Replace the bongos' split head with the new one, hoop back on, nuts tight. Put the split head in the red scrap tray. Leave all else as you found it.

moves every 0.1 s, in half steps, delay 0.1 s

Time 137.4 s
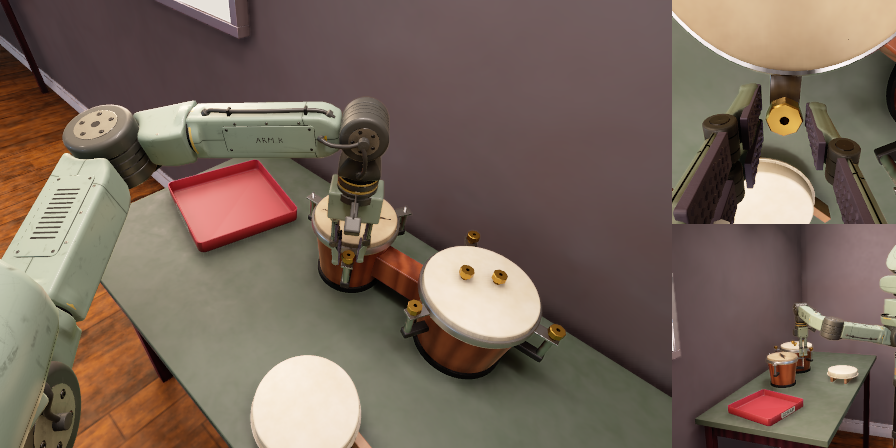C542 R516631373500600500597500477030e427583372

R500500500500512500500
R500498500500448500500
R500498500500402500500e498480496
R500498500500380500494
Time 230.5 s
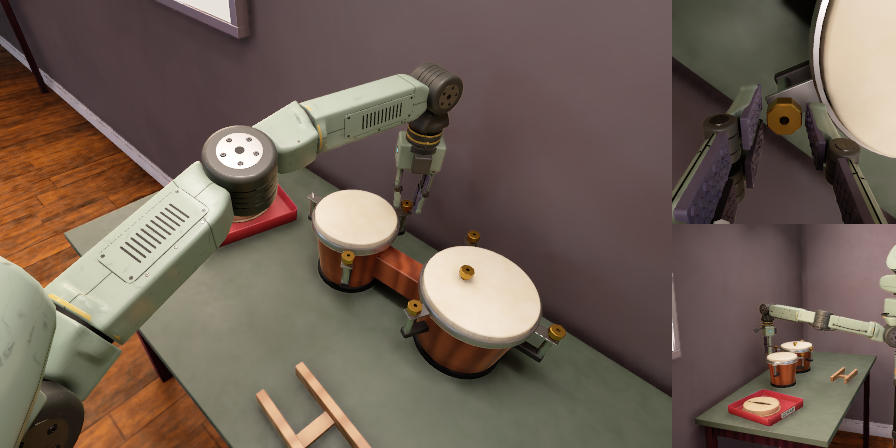C542 R548631412500600501400500493030e475580359

R500500500500378500500
R500500500498380499500
R500498500498380499500e503490495
R500500500500380500500
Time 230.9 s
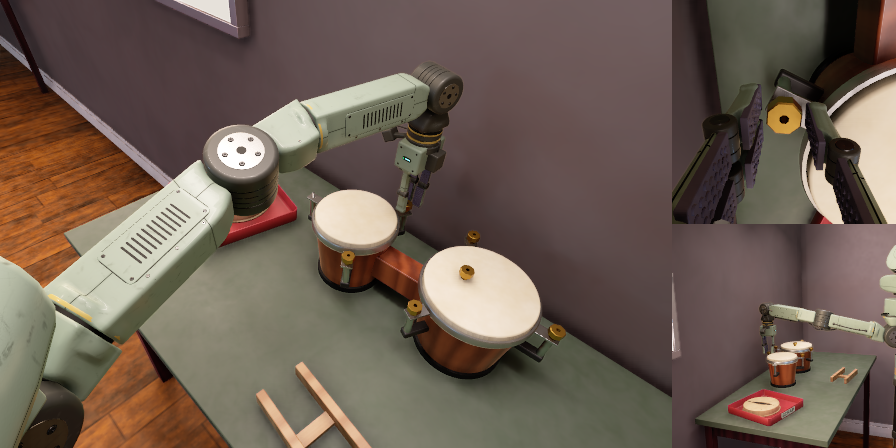C542 R548631412500600500440500420030e476580359

R500498500500382500500
R500500500500388500490
R500500500500434500500
R500500500500488500500
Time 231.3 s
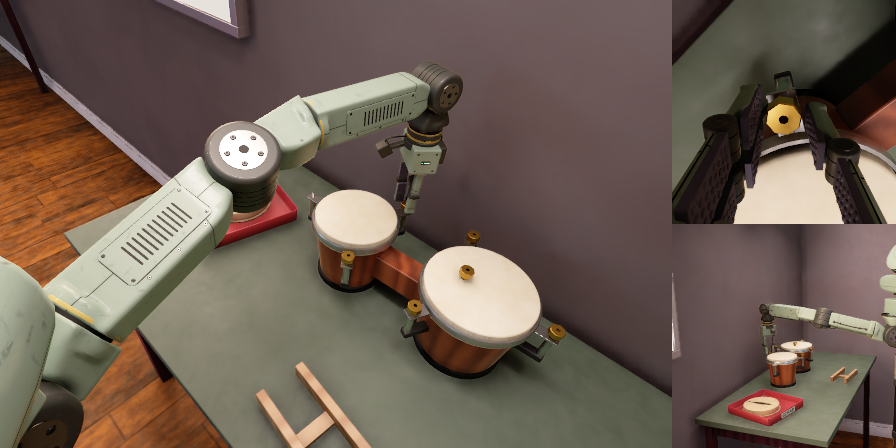C542 R548630412500600500520500402029e476578358

R499500502500550500500
R499500502500596500500
R499500502500618500493
R499500502500620500504
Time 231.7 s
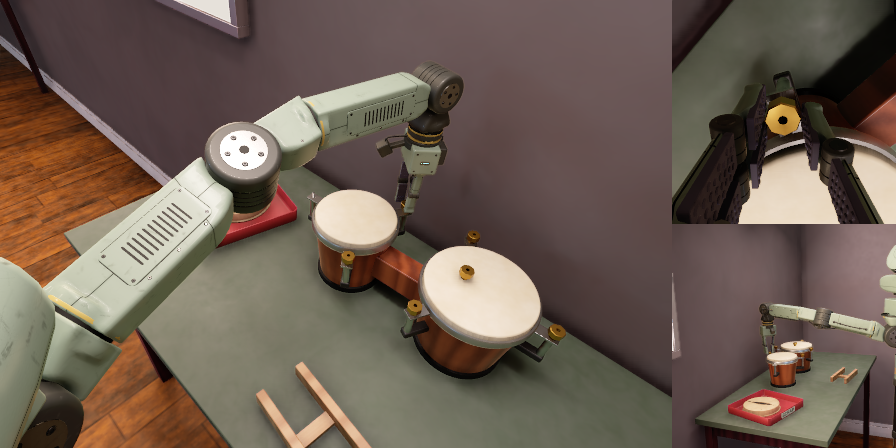C542 R548630412500600500495500400024e476579358

R499500502500618500500
R499500502500620500500
R499500502500620500500
R502500501500620500500
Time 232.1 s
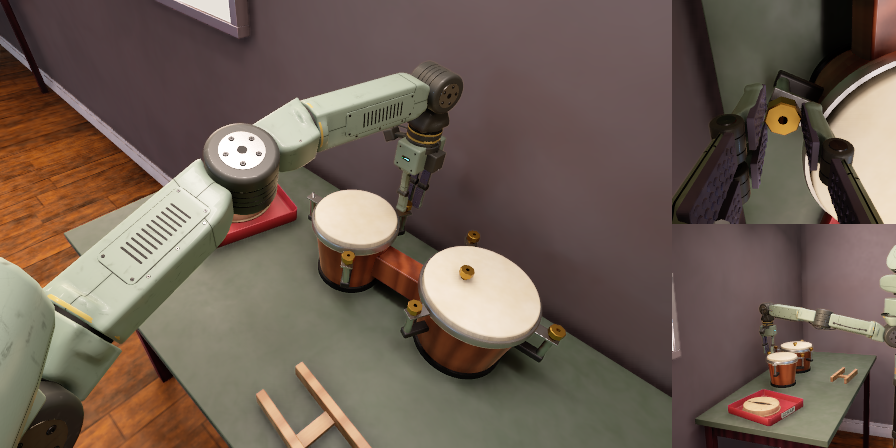C542 R548630412500600500421500439024e476579359

R502500501500622500500
R502500501500620500500
R502500501500620500500
R502500501500620500500
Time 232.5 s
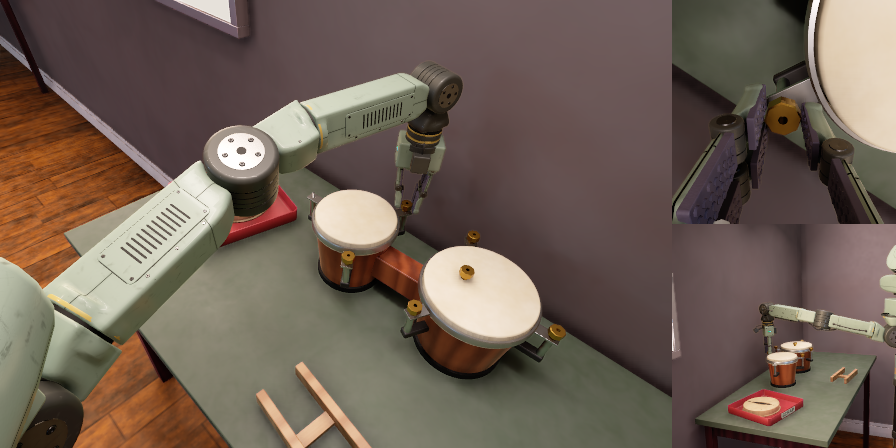C542 R548630412500600500402500520024e476580359

R502500501500620500500
R502500501501620498500
R503500499501618498500
R501500498500612500500
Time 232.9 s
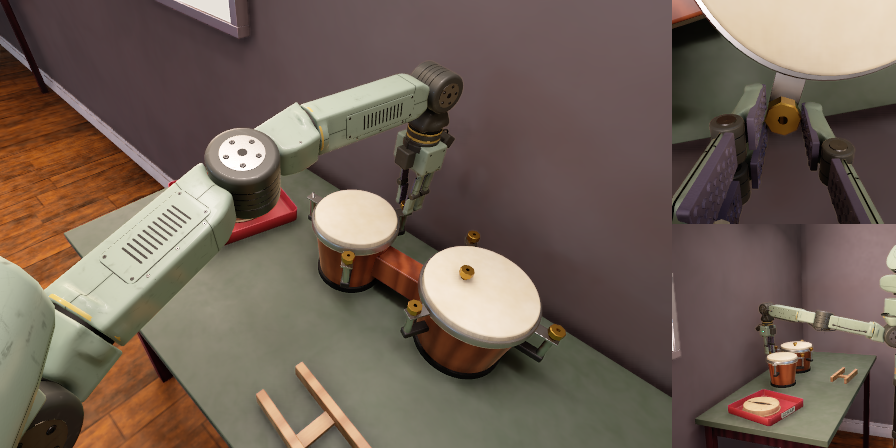C542 R548631412500600500452500588024e476581359

R501500498500572500500
hold
hold
hold
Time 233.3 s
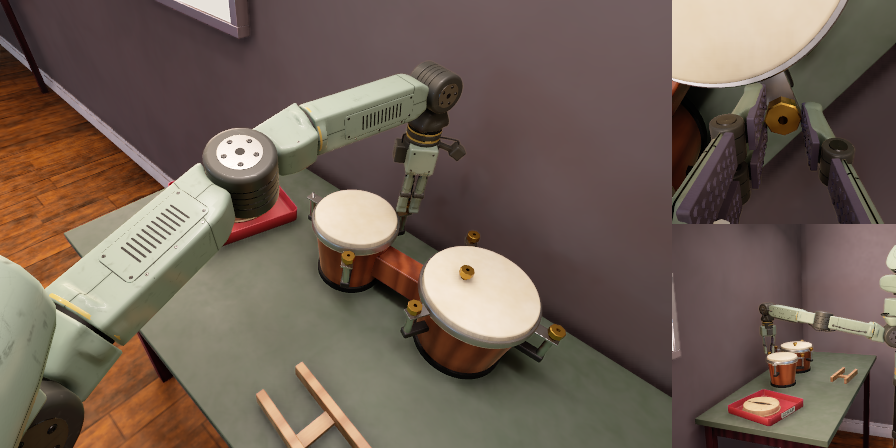C542 R548631412500600500504500600024e475581359

R501500498500494500510
R501500498500482500506
R500500500500442500500
R500500500500404500500
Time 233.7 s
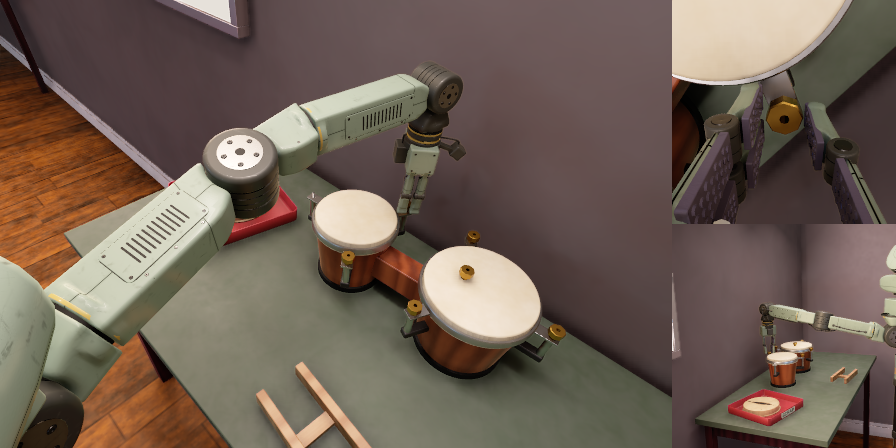C542 R548631412500600500499500600031e476581359

R500500500500384500500
R500500500500382500500
R500500500500382500500
R500500500500378500500
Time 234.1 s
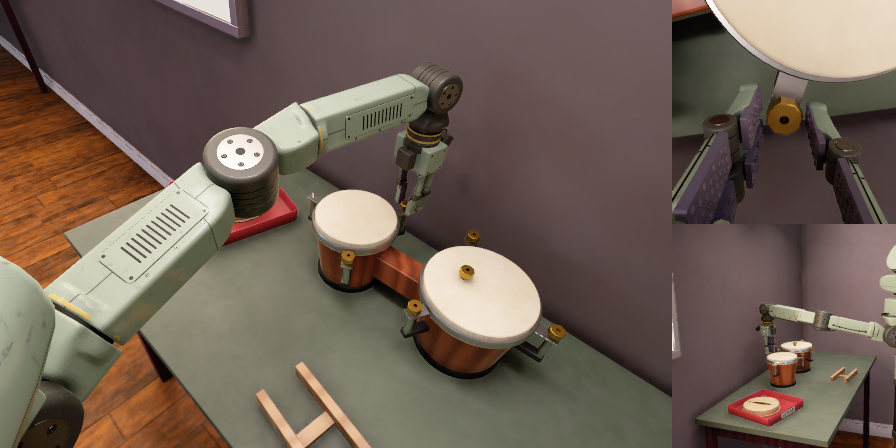C542 R548631412500600500431500572030e476581359

R500500500500380500500
R500500500500378500500
R500500500500380500500
R500500500500382500500
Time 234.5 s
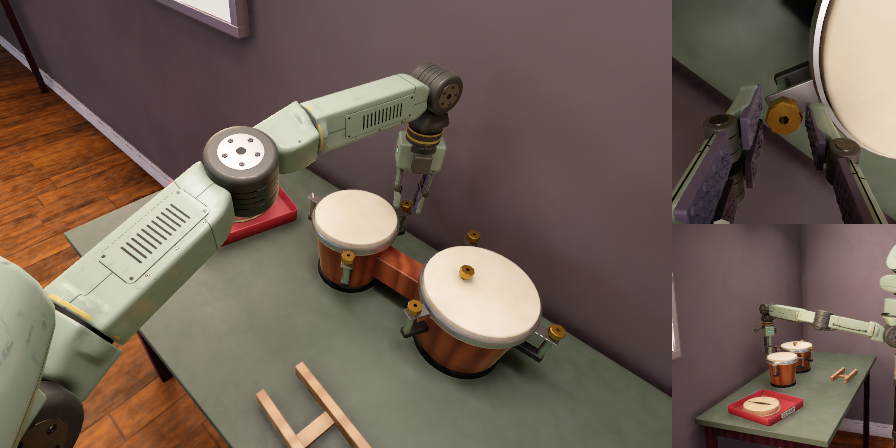C542 R548631412500600500400500493030e476580359

R500500500500380500500
R500500500500380500500
R500500500500378500500
R500500500500378500500
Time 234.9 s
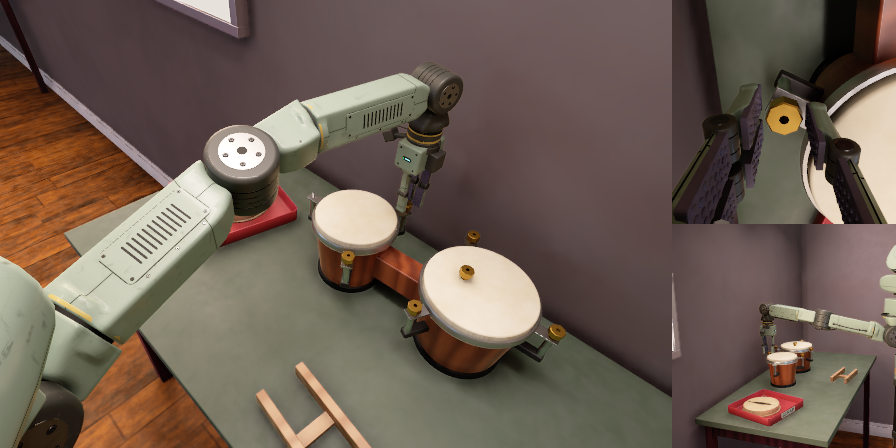C542 R548631412500600500440500420030e476580359

R500500500500378500500
R500500500500390500490e499490497
R500500500500434500500
R500498500500490500500
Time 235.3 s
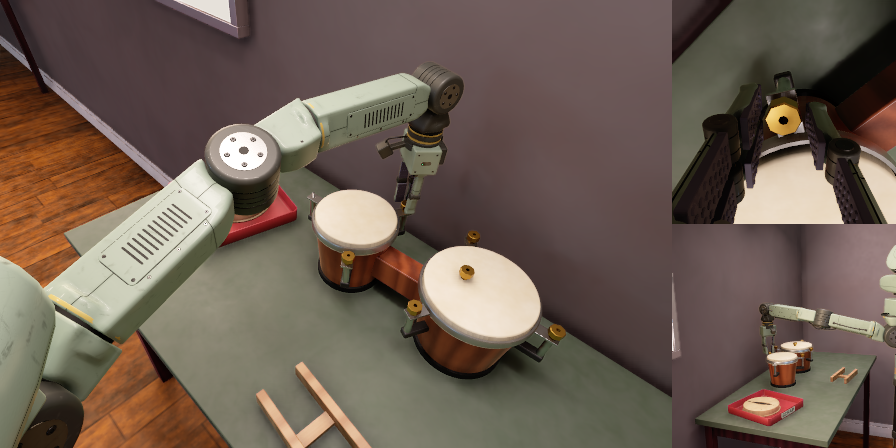C542 R548631412500600500520500402029e476579358

R500500500500550500500
R499500502500596500500
R499500502500616500494
R500500500500620500500
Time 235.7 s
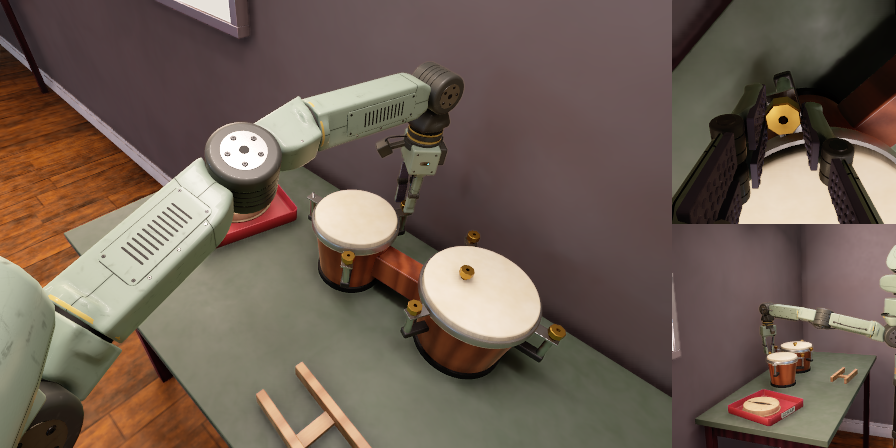C542 R548631412500600500495500400024e476579358

R500500500500620500500
R500500500500622500500
R500500500500620500500
R500500500500618500500
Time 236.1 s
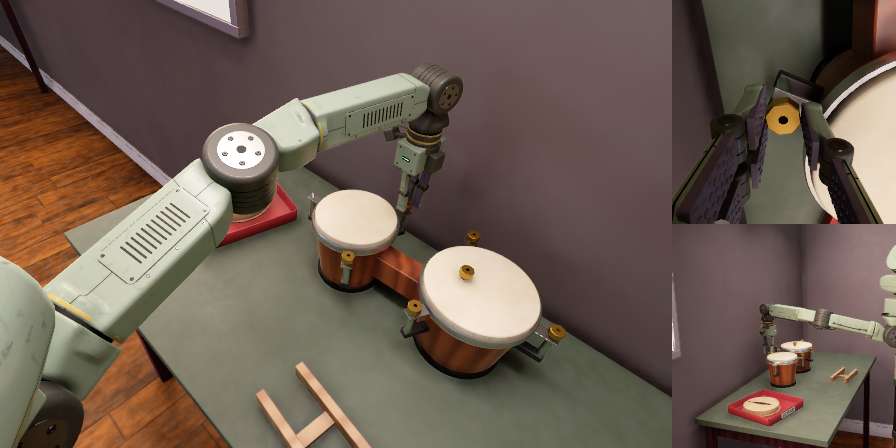C542 R548631412500600500420500439023e475579359

R502500501500622500500
R502500501500620500500
R502500501500620500500
R500500500500618500500
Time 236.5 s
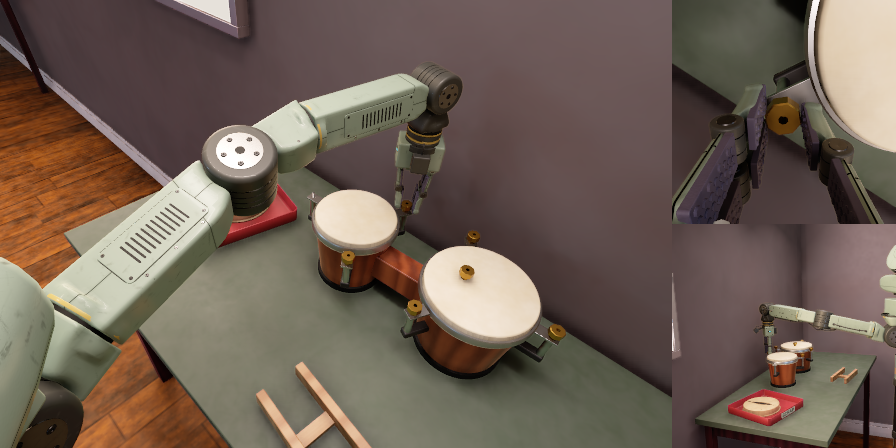C542 R548631412500600500402500521023e475580359

R500500500500622500500
R500500500500620500500
R501500498500618500500
R501500498500612500500
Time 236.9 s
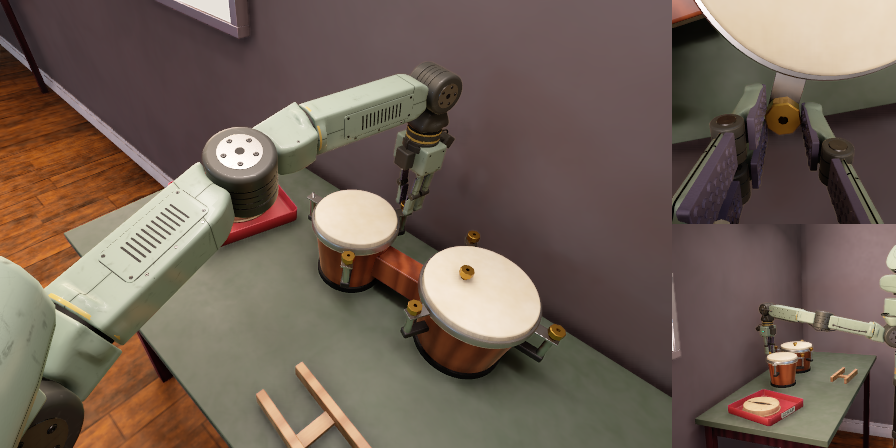C542 R548631412500600500452500588023e475581359

R501500498500574500500
R501500498500528500500
hold
hold
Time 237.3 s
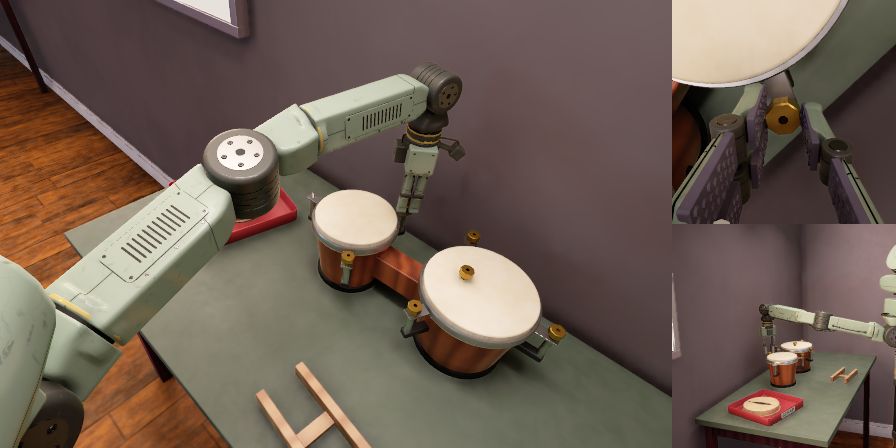C542 R548631412500600500504500600023e476582359

R501500498500494500510
R501500498500480500506
R501500498500442500500
R499500502500404500500
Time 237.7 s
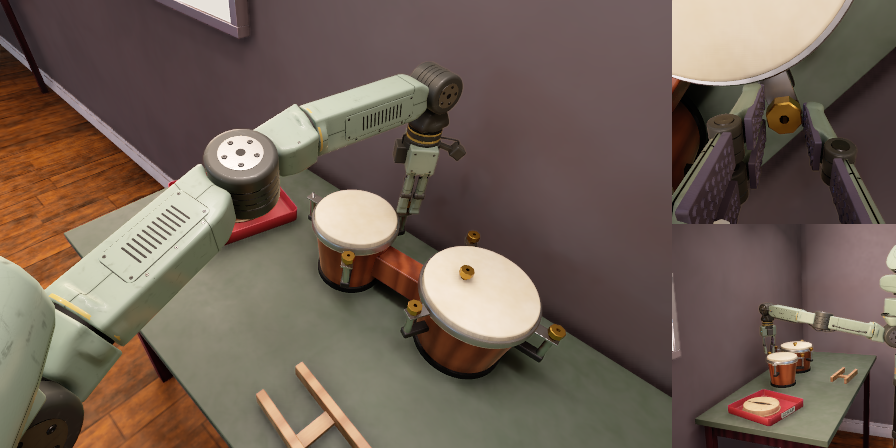C542 R548631412500600500499500600029e476582359

R499500502500384500500
R500500500500380500500
R500500500500378500500
R500500500500382500500
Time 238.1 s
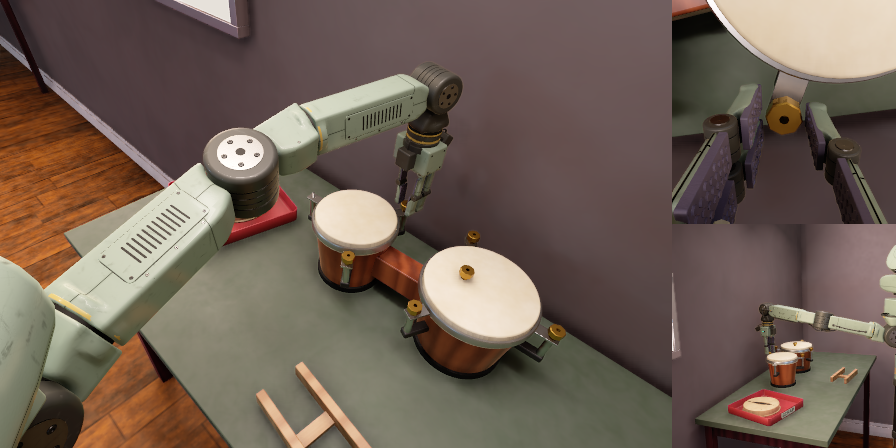C542 R548631412500600500430500571030e475581359

R500500500500380500500
R500500500500382500500
R500500500500382500500
R500500500500380500500
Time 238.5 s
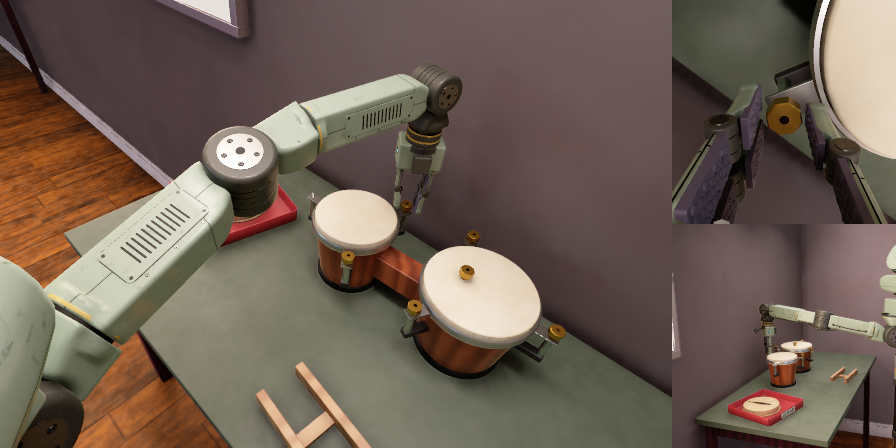C542 R548631412500600500400500493030e475581359

R500500500500382500500
R500500500500382500500
R500500500500380500500
R500500500500380500500e503490495
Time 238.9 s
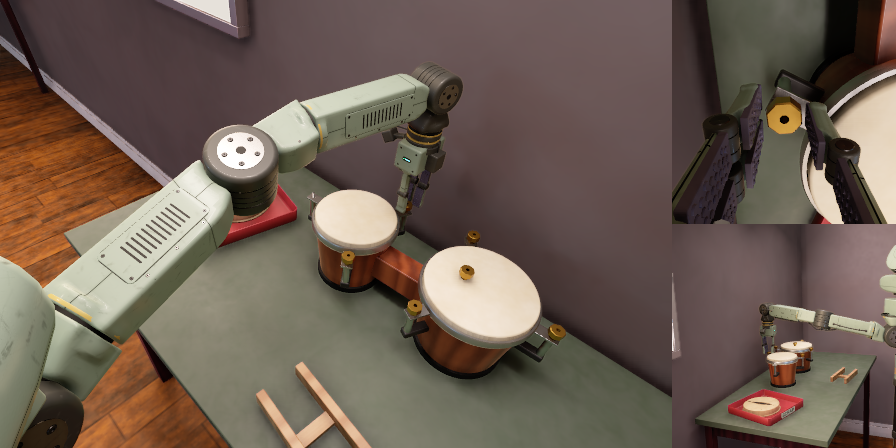C542 R548631412500600501440500420030e475580359

R500500500498380499500
R500498500500390500490
R500500500500436500500
R500500500500490500500
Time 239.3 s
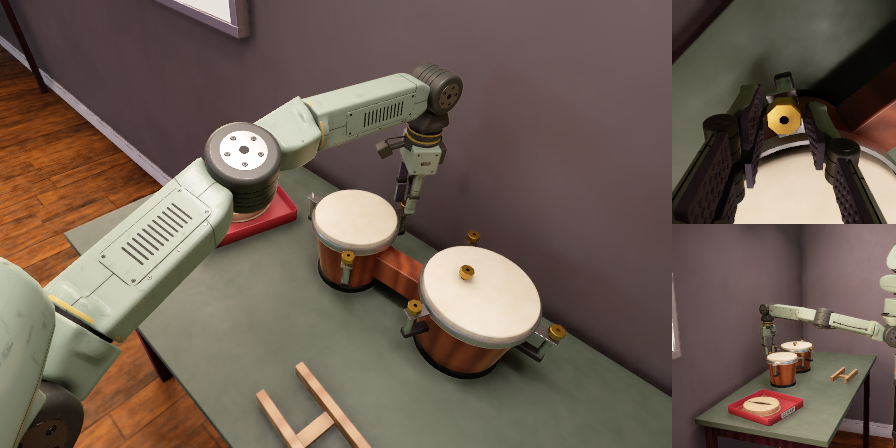C542 R548631412500600500520500402029e476579358

R498500499500550500500
R498502499500596500500
R500502500500616500493
R500502500500622500504
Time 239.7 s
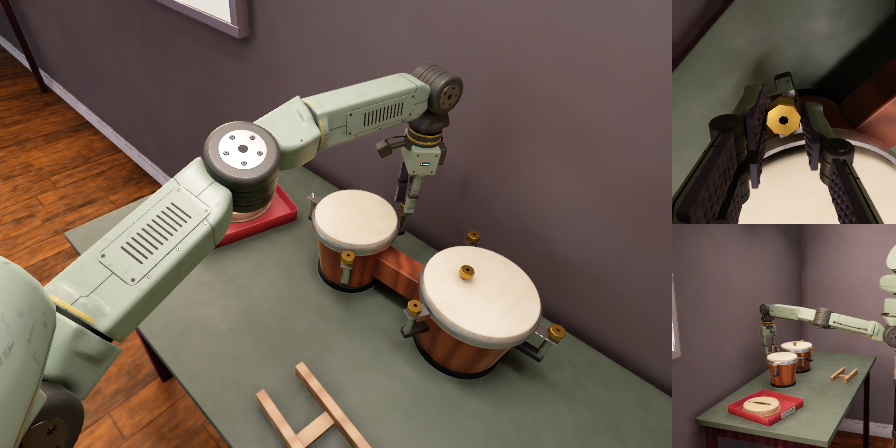C542 R548631412500600501496501400024e475579358

R500502500500622500500
R499502502500618500500
R499502502500620500500
R500502500500620500500
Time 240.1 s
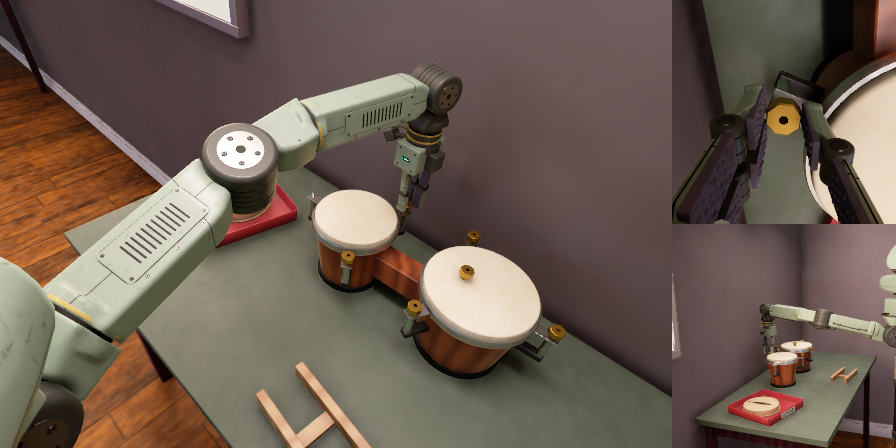C542 R548631412500600500421500439024e475580359

R500502500502620501500
R500502500502618501500
R502502501500620500500
R502502501499622502500
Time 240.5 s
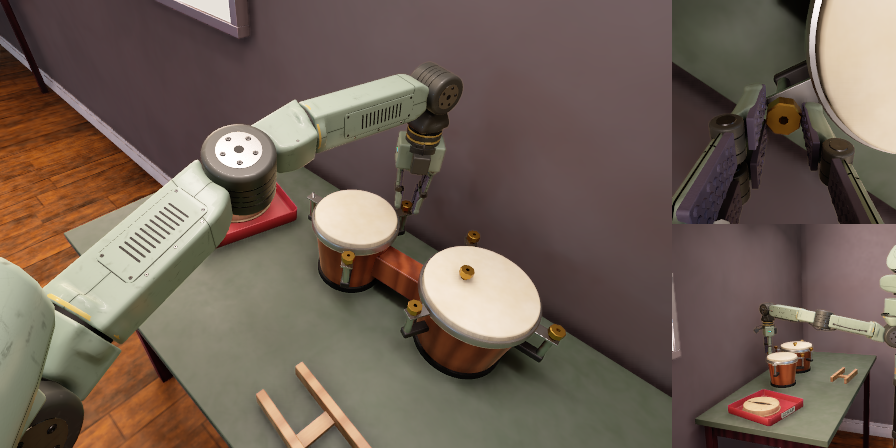C542 R548631412500600501402500520024e475580359

R502502501500622500500
R500502500500622500500
R500502500500620500500
R500502500500614500500
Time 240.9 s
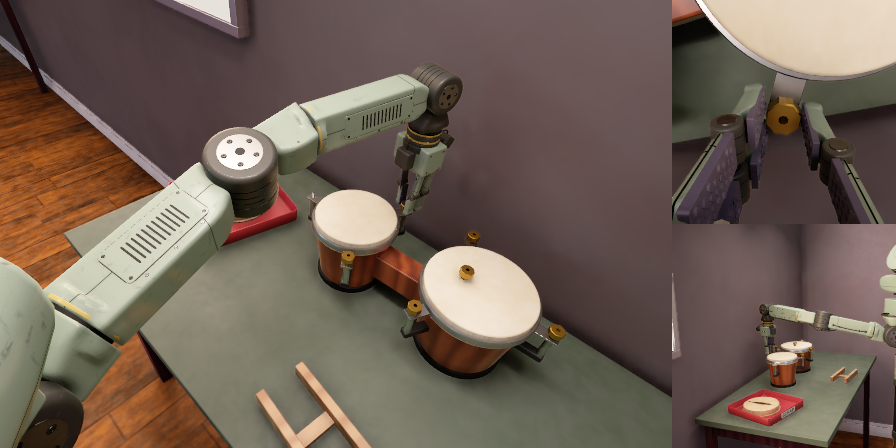C542 R548631412500600500452500588024e475581359

R500502500500572500500
R501502498500528500500
hold
hold
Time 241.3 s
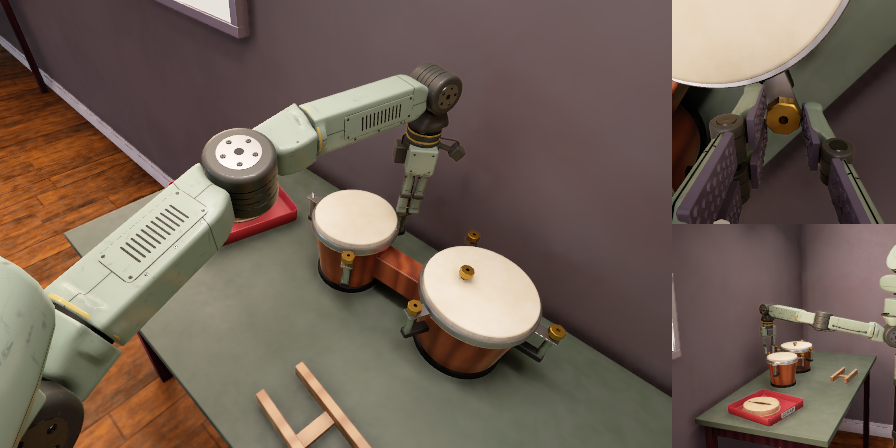C542 R548631412500600500504500600024e475581359

R500502500500494500510
R500502500500480500506
R500500500500442500500
R500498500500404500500
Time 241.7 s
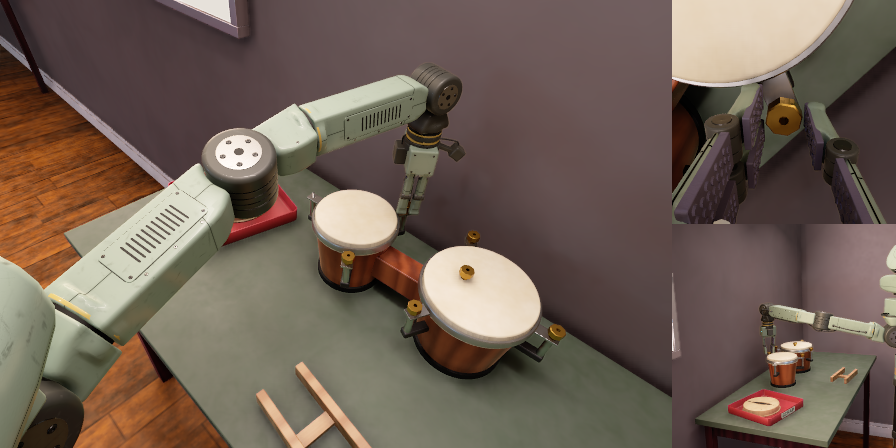C542 R548631412500600500498500600030e475582360

R500498500500386500500
R502500501500380500500
R502500501500382500500
R501498498500382500500
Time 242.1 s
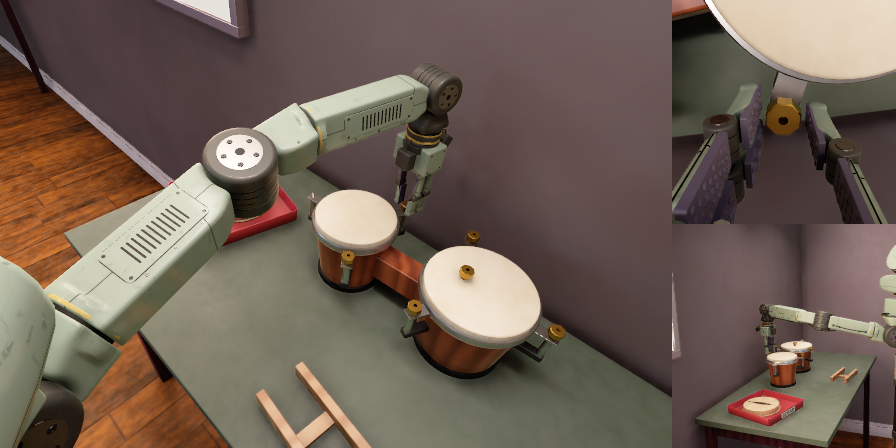C542 R548631412500600500430500571030e476581359

R500498500500380500500
R500500500500380500500
R500500500500378500500
R500500500500380500500
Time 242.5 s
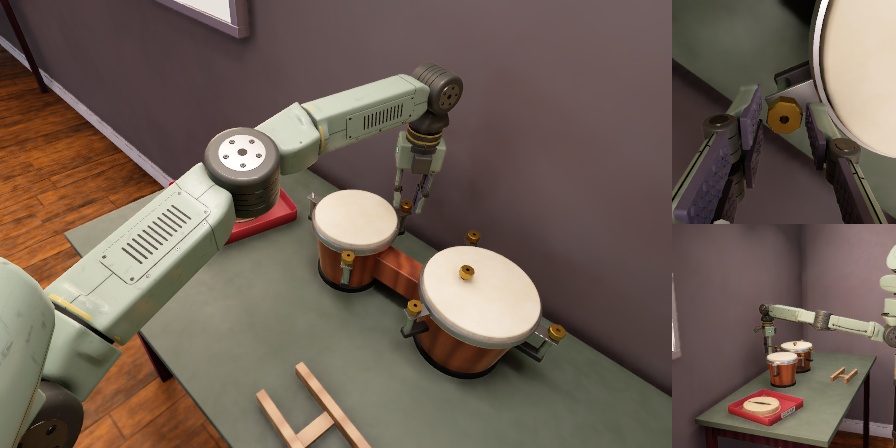C542 R548631412500600500400500494030e476581359

R499500502500382500500
R500500500500378500500
R500500500500380500500
R500500500500382500500e497488498
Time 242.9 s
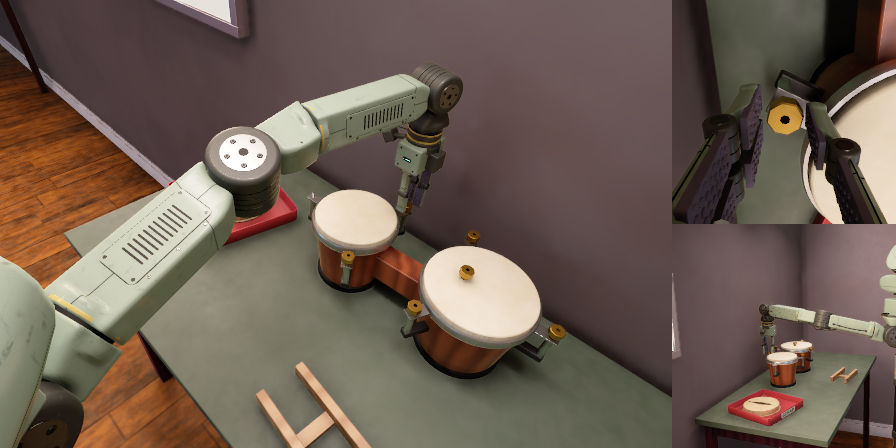C542 R548631412500600500440500420030e476580359

R500500500500382500500
R500498500500388500490
R500500500500436500500
R500500500500488500500
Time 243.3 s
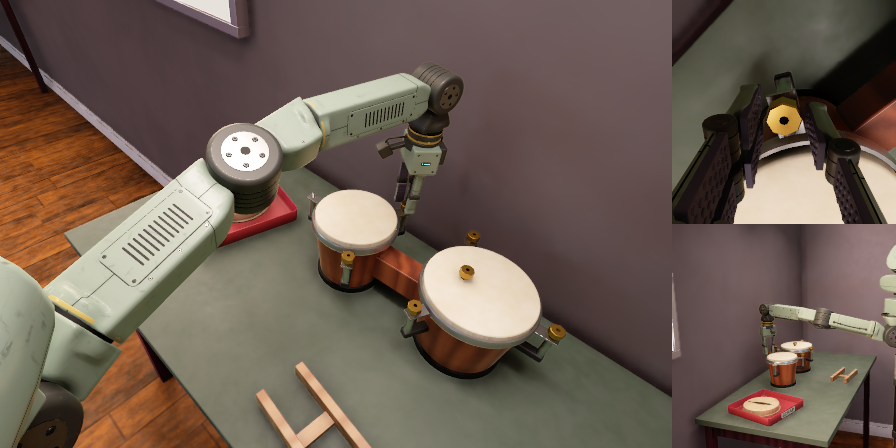C542 R548631412500600500519500402029e476579358

R499500502500550500500
R499500502500594500493
R499500502500614500500
R499500502500620500500
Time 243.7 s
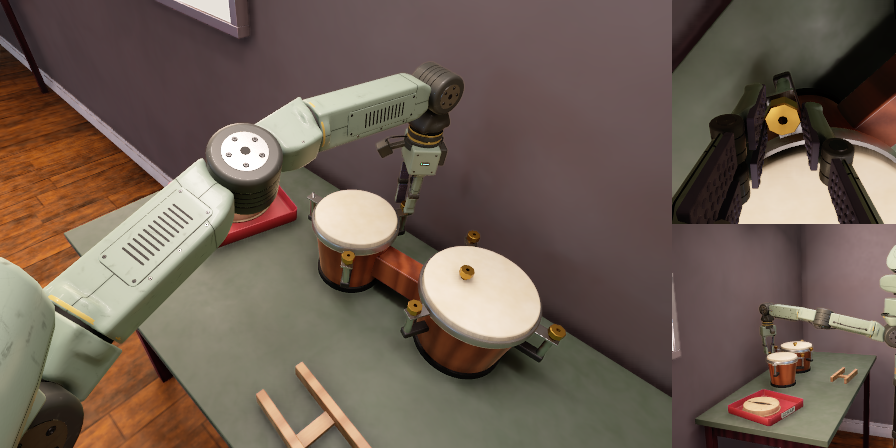C542 R548631412500600500495500400024e476579358

R499500502500622500500
R499500502500620500500
R501500503500620500500
R501500503500620500500
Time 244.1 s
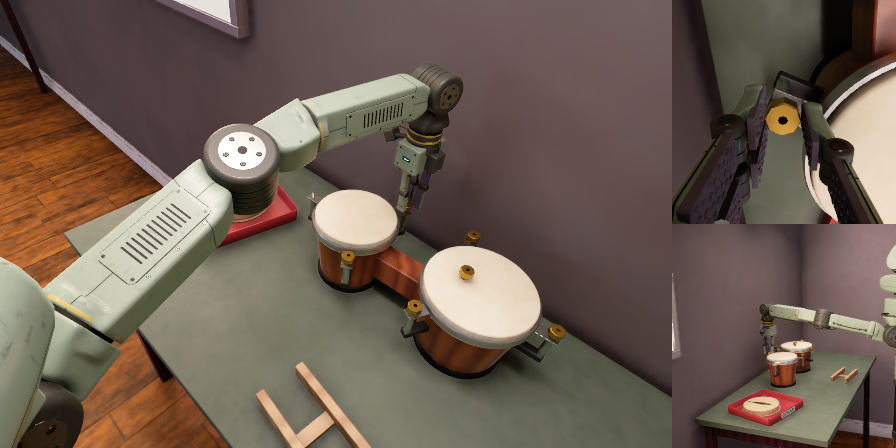C542 R548631412500600500421500439024e476580359

R501500503500622500500
R501500503500620500500
R502500501500620500500
R502500501501622498500
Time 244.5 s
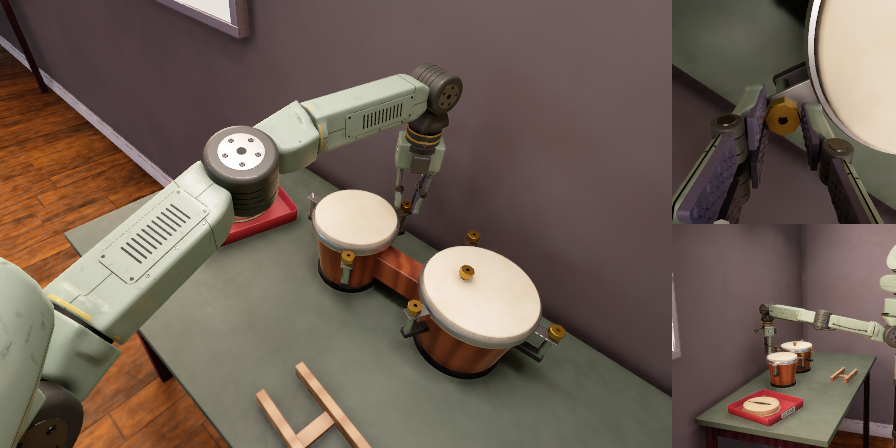C542 R548631412500600500402500520024e476580359

R502500501501622498500
R502502501500622500500
R502502501500620500500
R503502499500612500500
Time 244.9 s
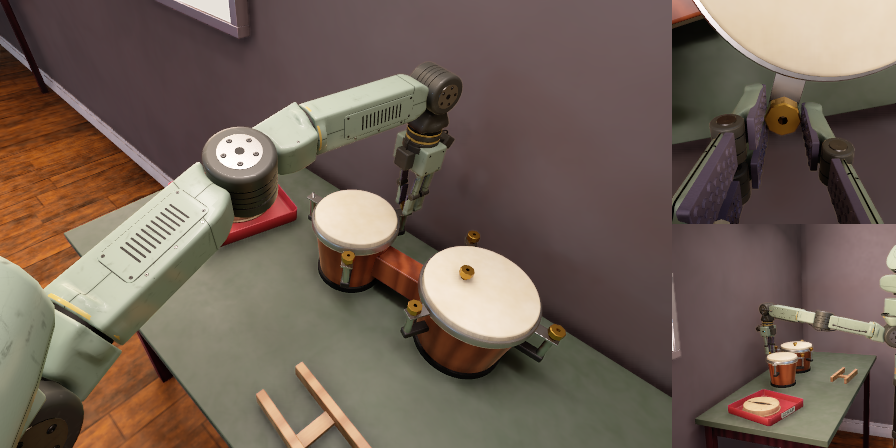C542 R548631412500600500452500588024e475581359

R503502499500572500500
R503500499500530500500
hold
hold
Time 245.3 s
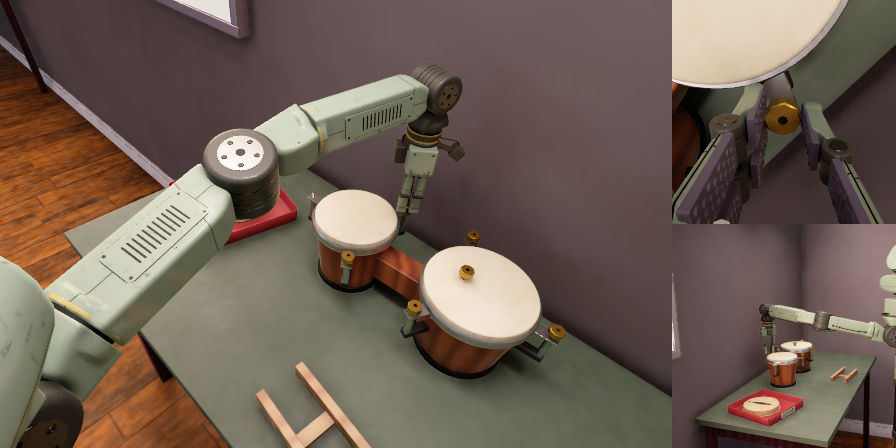C542 R548631412500600500504500600024e476582359

R501500498500492500510
R501500498500480500506
R500500500500442500500
R500500500501404498500
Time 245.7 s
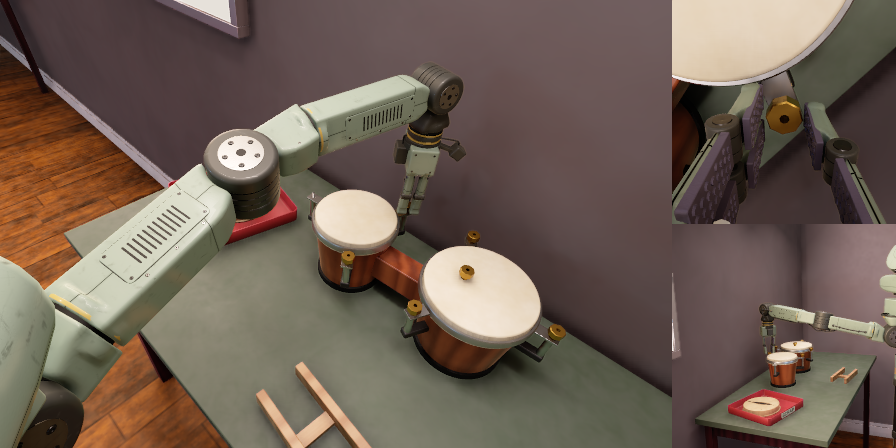C542 R548631412500600500499500600030e476582359

R500500500501382498500
R500500500500380500500
R500500500500378500500
R500500500500380500500
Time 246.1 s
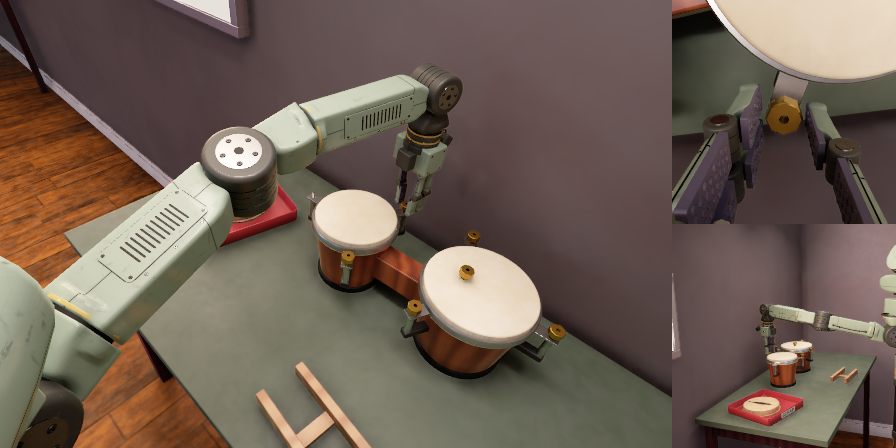C542 R548631412500600500429500571030e475581359

R499500502500378500500
R500500500498378499500
R501500498500380500500
R500500500500378500500
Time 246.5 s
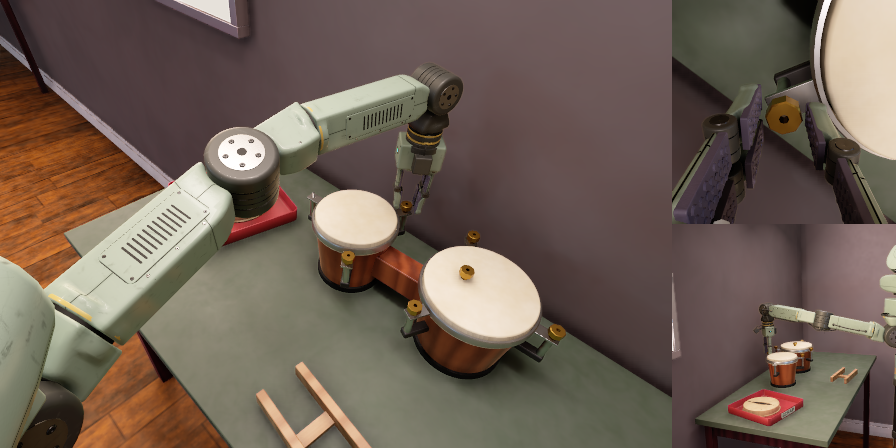C542 R548631412500600500400500492030e476581359

R500500500500380500500
R499500502500386500485
R500500500500430500500
R500500500500472500500
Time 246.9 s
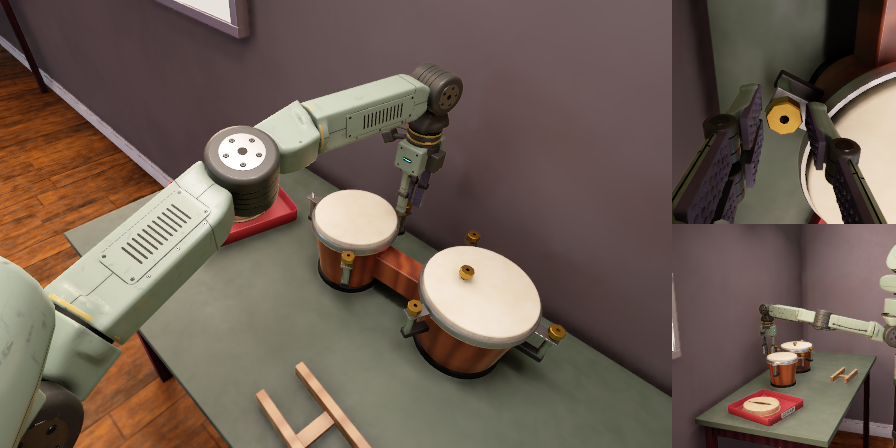C542 R548631412500600500441500420030e476580359

R500500500500494500500
hold
hold
hold
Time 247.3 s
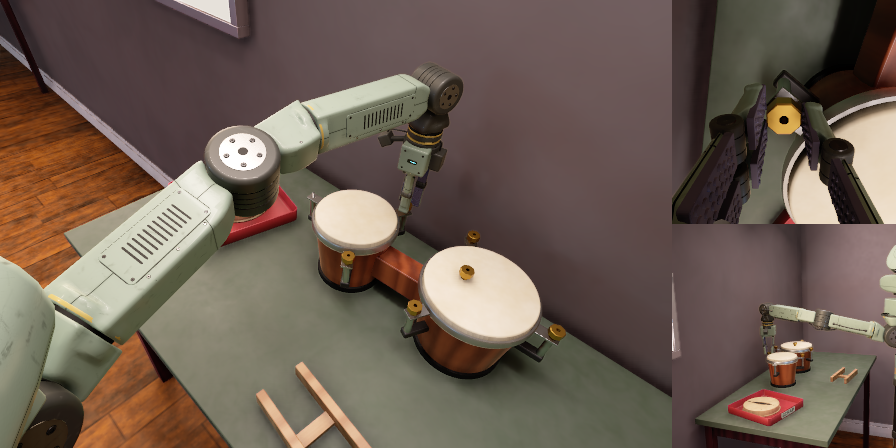C542 R548631412500600500452500412024e476580359

hold
R500500500500508500500
R500500500500544500500
R500500500500582500500
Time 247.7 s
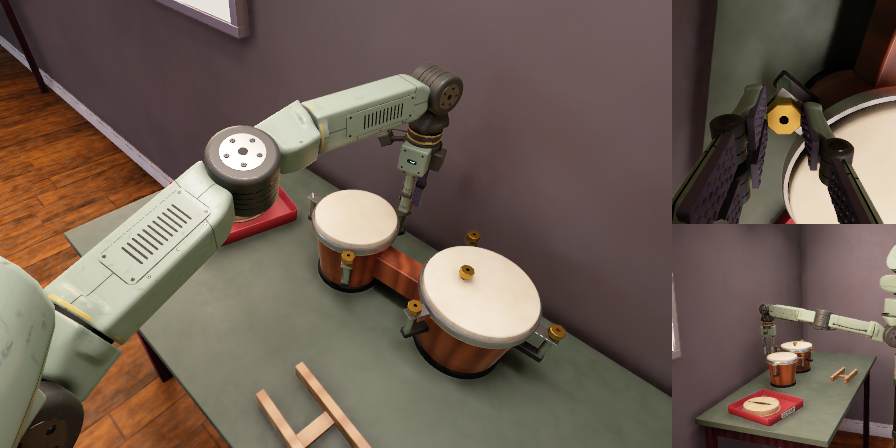C542 R548631412500600500450500413023e476580359

R500500500500602500500
R500500500500606500500
R500500500500608500500
R500500500500604500500
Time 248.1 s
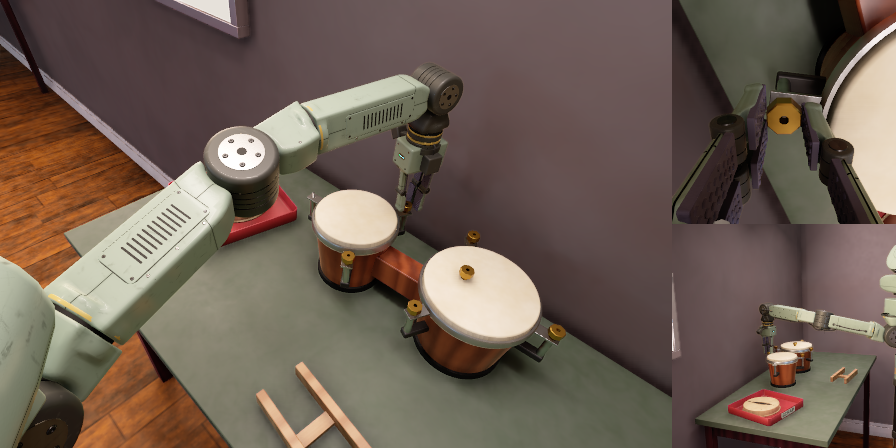C542 R548631412500600500407500463023e476581359

R500500500500588500500
R500500500500568500500
R502500501500556500500
R502500501500558500500
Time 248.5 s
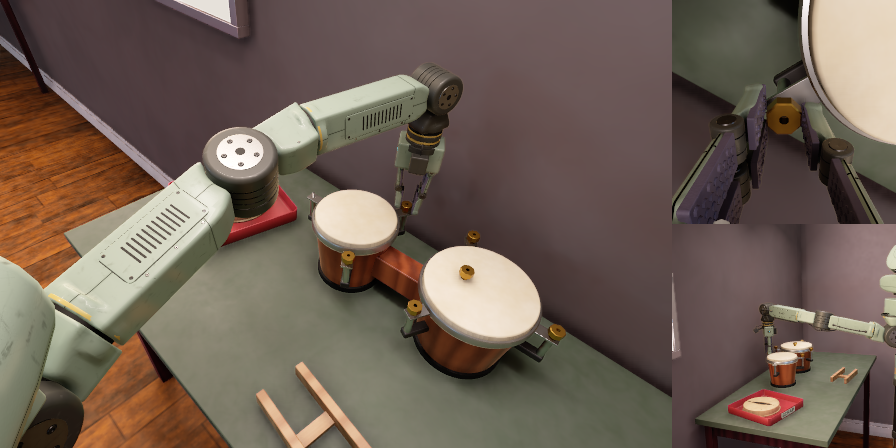C542 R548631412500600500403500523023e475581359

R502500501500558500500
R500500500500554500500
R500500500500536500500
R500500500500516500500
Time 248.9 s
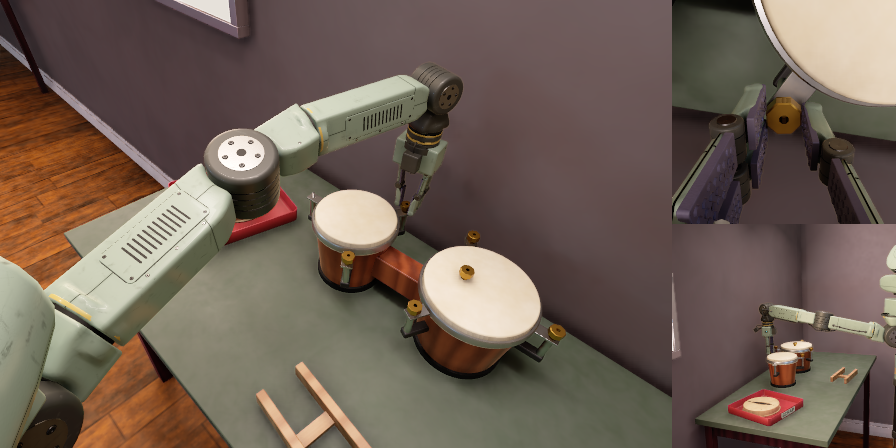C542 R548631412500600500418500558024e476581359

hold
hold
R502500501501502498510
R502500501501502498506
